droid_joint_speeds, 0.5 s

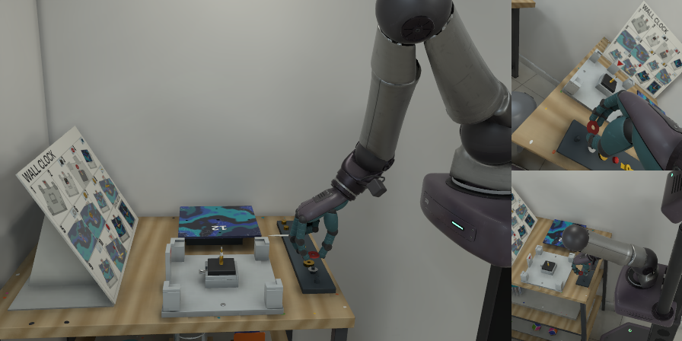R joints -29 54 -53 144 -43 -60 47, 367 -66 921, 0 0 -100, 100 0 0, 18, tips 15 29 124, 23 63 125, 6 61 125, -10 40 59, -21 39 53. Torso joints 776. Base. Camera 599 789 1352, -12 -95 -28, -99 11 4

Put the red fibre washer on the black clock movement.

[0.10, 0.00, 0.10, -0.67, -0.41, 0.42, 0.61, 0.96, 0.000, 0.000, 0.000, 0.000, 0.000, 0.000, 0.000, 0.000, 0.000, -0.002, 0.003, -0.004, -0.001, 0.004, -0.004, 0.001, 0.000, 0.000, 0.000]
